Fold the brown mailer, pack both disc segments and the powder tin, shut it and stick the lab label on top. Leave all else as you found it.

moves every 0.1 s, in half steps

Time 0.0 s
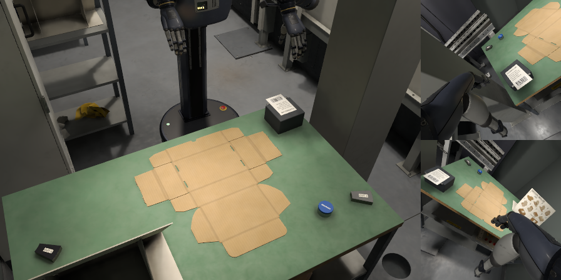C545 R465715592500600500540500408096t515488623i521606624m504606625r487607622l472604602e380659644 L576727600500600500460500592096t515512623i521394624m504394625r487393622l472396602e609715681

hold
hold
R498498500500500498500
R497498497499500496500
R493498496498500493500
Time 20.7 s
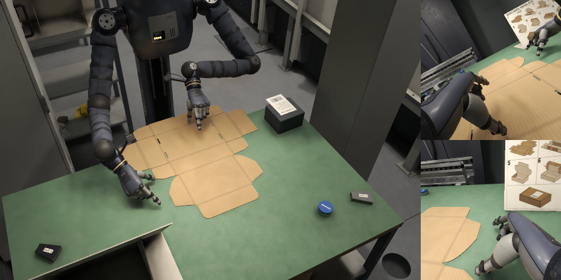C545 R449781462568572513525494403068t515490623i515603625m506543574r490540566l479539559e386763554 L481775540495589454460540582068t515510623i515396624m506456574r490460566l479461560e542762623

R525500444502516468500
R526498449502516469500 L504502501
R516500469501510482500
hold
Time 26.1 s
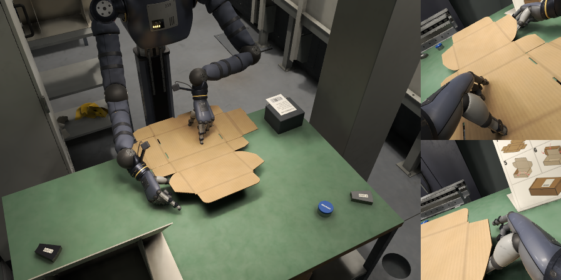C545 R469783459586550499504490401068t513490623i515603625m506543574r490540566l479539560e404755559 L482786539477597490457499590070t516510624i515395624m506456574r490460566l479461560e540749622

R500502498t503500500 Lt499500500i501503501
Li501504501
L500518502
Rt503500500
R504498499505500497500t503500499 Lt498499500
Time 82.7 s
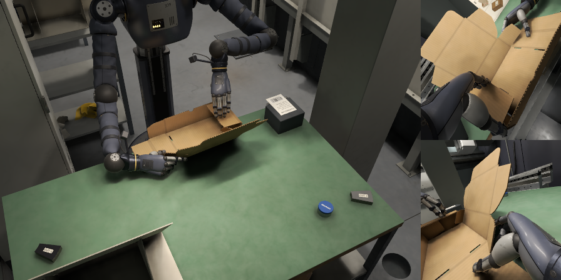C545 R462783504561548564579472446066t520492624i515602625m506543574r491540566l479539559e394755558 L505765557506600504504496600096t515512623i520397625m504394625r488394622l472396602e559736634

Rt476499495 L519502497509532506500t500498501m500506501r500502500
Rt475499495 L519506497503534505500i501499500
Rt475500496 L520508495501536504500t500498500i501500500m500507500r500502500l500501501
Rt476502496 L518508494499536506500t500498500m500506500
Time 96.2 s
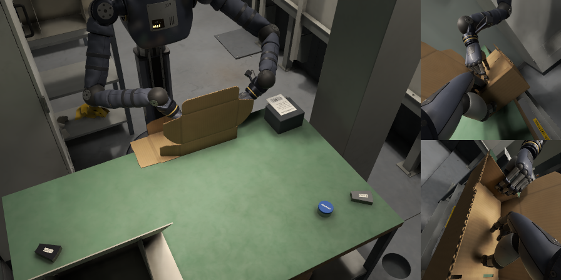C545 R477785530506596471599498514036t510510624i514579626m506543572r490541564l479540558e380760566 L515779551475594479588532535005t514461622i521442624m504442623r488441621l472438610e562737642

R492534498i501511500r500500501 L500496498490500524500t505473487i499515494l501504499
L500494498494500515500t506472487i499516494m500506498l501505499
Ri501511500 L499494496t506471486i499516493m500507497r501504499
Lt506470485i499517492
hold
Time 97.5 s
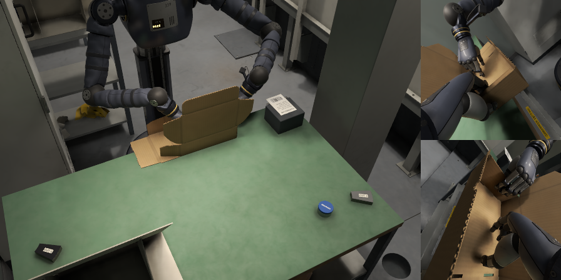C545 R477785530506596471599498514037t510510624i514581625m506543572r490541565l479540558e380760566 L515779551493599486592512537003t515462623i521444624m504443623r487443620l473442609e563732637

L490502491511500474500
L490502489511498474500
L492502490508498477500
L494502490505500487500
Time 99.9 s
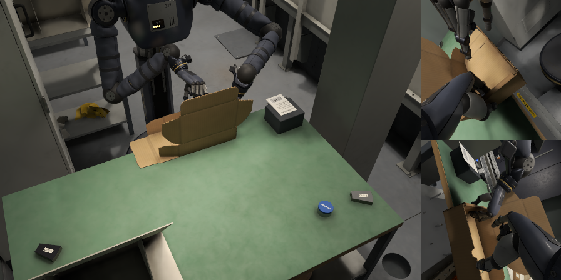C545 R483761558501583444585470456055t515499625i515595626m506543574r490541566l479539559e395771586 L514780550517599496592486537003t513462623i517444623m504444622r487444620l473443609e562728629

R528502542488530489500
R553512543494518492500
R574522535497508497500e563498529
R569528520e552490499
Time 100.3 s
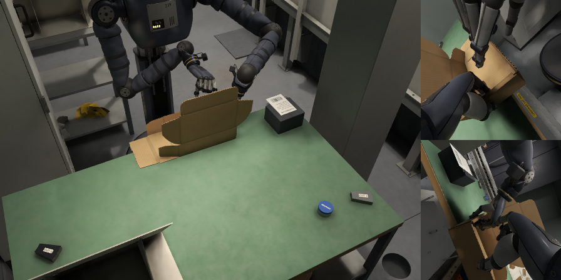C545 R492763566497580440575463446055t515499625i515595626m506543574r490541566l479539559e408773595 L514779550517599496592486537003t513462623i517444623m504444622r487444620l473443609e562728629

R551528503e534486474
R530524489e516486461
R515520483e504486460
R507518489e496492474
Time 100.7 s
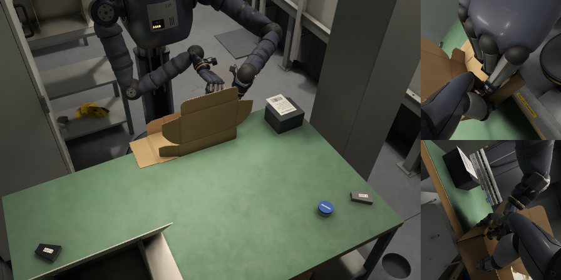C545 R502769565496580440575462446055t515499625i515595626m506543574r490541566l479539559e413769588 L514779550517599496592486537003t513462623i517444623m504444622r487444620l473443609e562728629

R503518497
R500516500 L500502500
R498516500 L500504500
R498516500 L500506500
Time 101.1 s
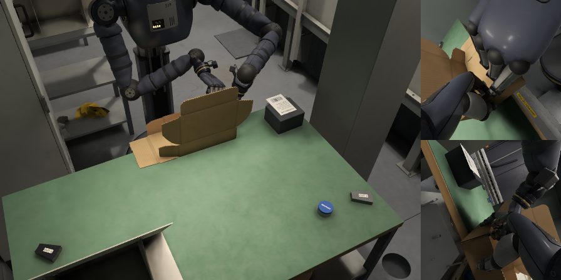C545 R503772565497580440575462446055t515499625i515595625m506543574r490541566l479539559e412769587 L514780550517599496592486537003t513462623i517444623m504444622r487444620l473443609e562728629

R499518498
R499516498i501496501
Ri502495501 L500508500
Ri502493501
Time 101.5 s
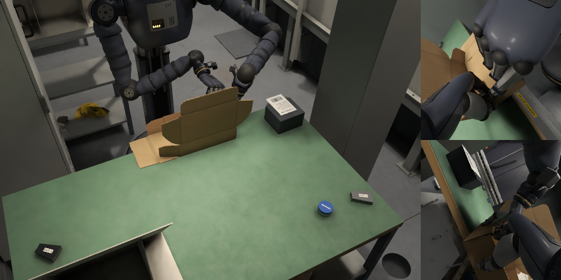C545 R503773566498579439575461447057t515499625i513599624m506543574r490541566l479539559e411770588 L514780550517599495592486537003t513462623i517444623m504444622r487444620l473443609e561728629

R499510496503500503500i503492501
Ri503491502
hold
Ri503490502
R499504496503502503500i504489502
R498496493
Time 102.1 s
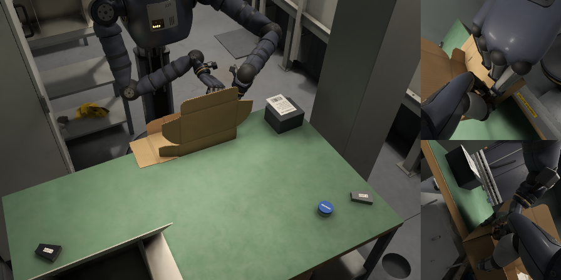C545 R503773565498579439575461446056t515499625i515597625m506543574r490541566l479539559e411770587 L514780550517599495592486537003t513462623i517444623m504444622r487444620l473443609e561728629

R497492495503502503500i503489502
R499490496
R495494497501502502500
R493498496
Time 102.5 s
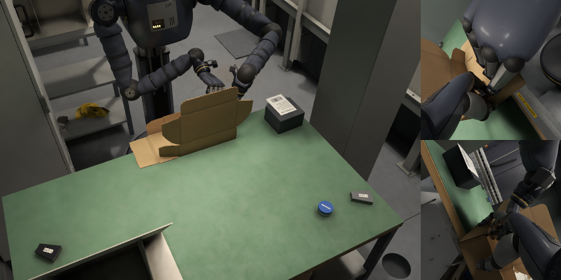C545 R502771565497580440574462445053t515499625i517590626m506543574r490541566l479539559e412770587 L514780550517599495592486537003t513462623i517444623m504444622r487444620l473443609e562728629

R495508497
R497514497i499498501
R497516495
R500518494i499497501
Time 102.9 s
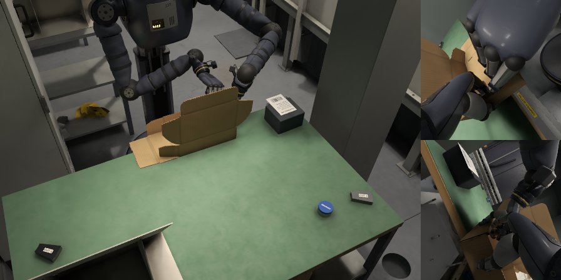C545 R502772565498579439574461446054t515499625i515593626m506543574r490541566l479539560e411770588 L514780550517598495592486537003t513462623i517444623m504444622r487444620l473443609e561728629

R500520494i499497500
R498522491i500497500
R499524489 Li503519491m500508496
R499524489
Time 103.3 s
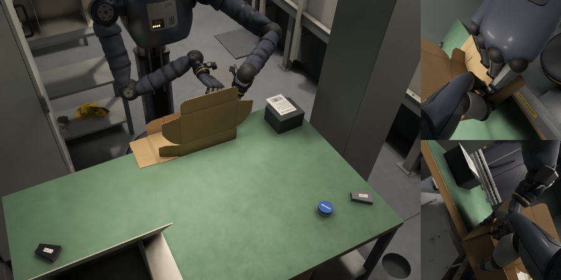C545 R502773565499579439574459446056t515499625i512596625m506543574r490541566l479539559e410770588 L514780550517598495592486537003t513462623i518444624m504444622r487444620l473443609e561728629

Ri503495502
Ri504493502 Li501518492
Ri505492502 L500506500
Ri506491502
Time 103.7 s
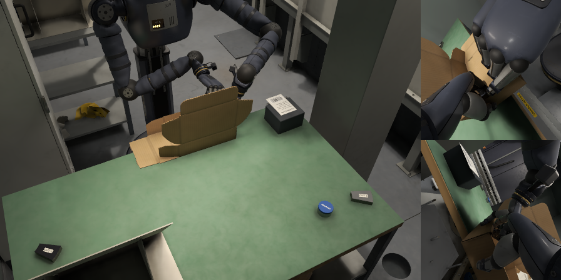C545 R502773565499579438574459446057t515499625i512598624m506543574r490541566l479539559e410770588 L514780550517598495592486537003t513462623i518444624m503444622r487444620l473443609e561728629

Ri506490502
hold
R498520491i505489503 Lt506471487i502515494m501506498r500501500
Ri505488503 Lt502490496i501505498m500502499
Ri506488503 Lt500501500i499499500m500499500r500499500l500499500
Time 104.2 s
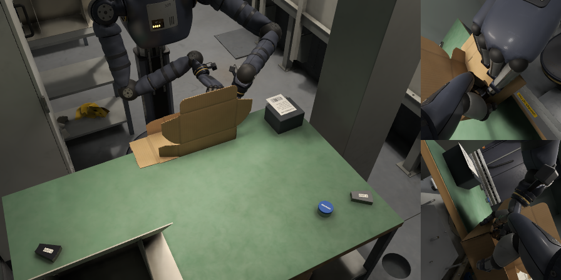C545 R502773565499579438573458446057t515499625i514598625m506543574r490541566l479539559e410770588 L514780550517598495592486537004t514463623i519443624m503443623r487444620l473443609e561728629

Ri506487502 Lt500502500i498498500m500498500r500498500l500498500
Lt500502500i499497500m500497500r500496500l500496500
Ri505486502 Lt500502499i500497500m500496500r500496500l500496500
Ri505486502 Li500497500
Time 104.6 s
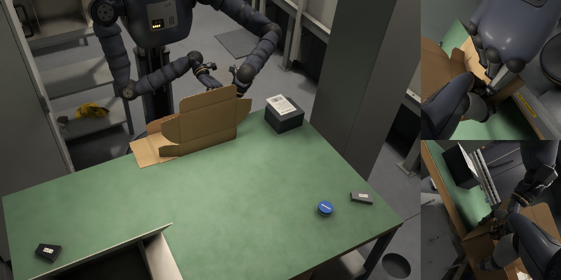C545 R502773564499578438573458446056t515499625i515597625m506543574r490541566l479539559e410770588 L514780550517598496592486537011t513466623i518440624m503440622r487440620l473439609e561728629

Lm500499500
Ri505485502 Lt501504501i501499501m500500501r500498501l499495500
L503500495500500502500t502504502i502499501m500499502r500497501
Ri505485502 L504500493499502504500i503499501m501498502r500497501
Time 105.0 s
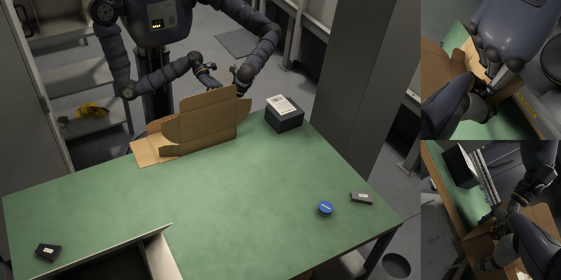C545 R502773564499578438573458446056t515499625i515596625m506543574r490541566l479539559e410770588 L514780550516599495592487537017t514470624i519438625m503438624r487437621l472435609e561728629

L502500490499502506500i502498501m501498502
R500520494i505484503 L502498490m501498501
R497514495 L503500495500500502500l500499501
R497506497 Lr500499500
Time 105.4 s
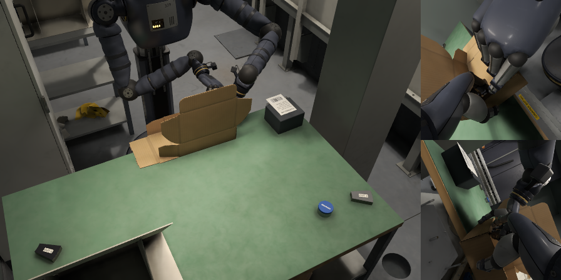C545 R502772564499579438573458446056t515499625i516596626m506543574r490541566l479539559e410770588 L514779549514599494592489536020t515471624i521436625m504436625r487436621l472434609e561728629

R496498499i504484502
R493490502e510496494
R482476506
R468464504i499492500
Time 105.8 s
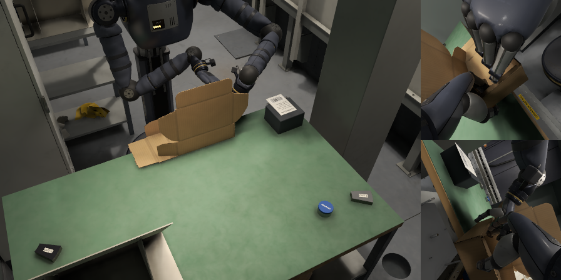C545 R499768565497580440574462445048t515499625i520581628m506543574r490541566l479539559e411770587 L514780548513599494593489536020t515471624i521436626m504436625r487435621l472433610e561728630

R445458496i497504499
R428462484503500503500i496512498 L498500500
R432474466511494505500i497512498e448496468
R446484451519488507500i498508499e450488460
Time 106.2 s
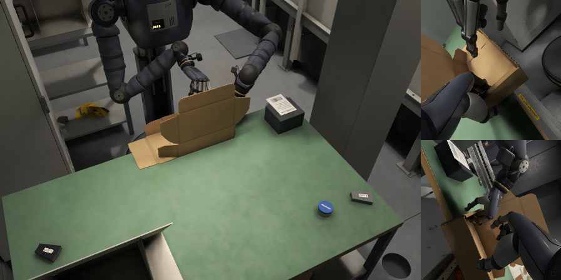C545 R485761560497583445577467446054t515499625i516592626m506543574r490541566l479539560e402770583 L514780549514599494593489536020t515471624i521436626m504436625r487435621l472433610e561728629

R461492444525484508500e456486462
R469498445527484507500e464484462
R473500446527484507500
R473498446527482507500
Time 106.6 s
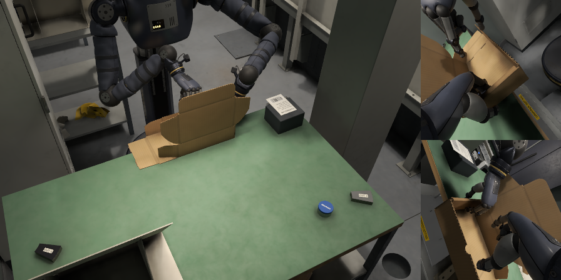C545 R478761549498593462585482451055t515499625i515594626m506543574r490541566l479539560e394766574 L514780548514599494593489536020t515471624i521436626m504436625r487435621l472433610e561729629

R473500446529482509500
R473500446529484509500
R473500446527484507500
R474500450525484506500
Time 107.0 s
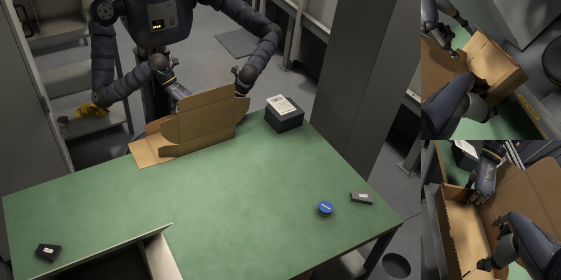C545 R472761537495598482592497460055t515499625i515594626m506543574r490541566l479539560e389761566 L514780548514599494593489536020t515471624i521436626m504436625r487435621l472433610e561728629

R483500469515490504500
R496500491506496500500
hold
hold
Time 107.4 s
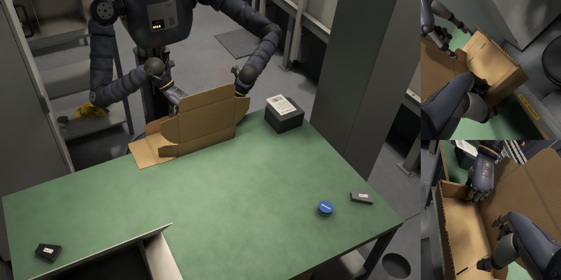C545 R470761535495599487593500463055t515499625i515594626m506543574r490541566l479539560e387759564 L514780548514599494593489536020t515471624i521436626m504436625r487435621l472433610e561728629

hold
hold
L500498502
hold
R500500502 L500498502
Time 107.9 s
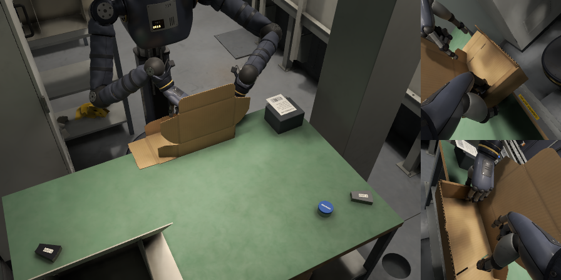C545 R470761535495599487593500463055t515499625i515594626m506543574r490541566l479539560e387759564 L514779549514599494593489536020t515471624i521436626m504436625r487435621l472433610e561728630

hold
hold
hold
R461498482507510498500t500503500i500497500 L498496501499498504500t500508500i500492500m500492500r500492500l500492500
R423498464512520493500t501513501i501487501m500500498r500500498l500500498 L495490503498498508500t500517500i500484500m500483500r500487501l500485500
